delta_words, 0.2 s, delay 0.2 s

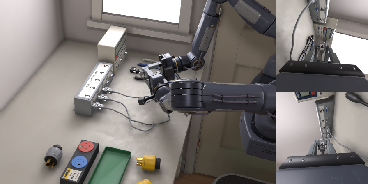R 57 951 1395, -96 14 -26, 17 98 -9, 31. L 68 946 1362, -36 14 92, -17 -98 9, 48. Camera 1058, 2 60 80, 100 -3 0

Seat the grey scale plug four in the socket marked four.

R right 0 close 14 L left 3 down 1 away 8 tipaway 0 close 31
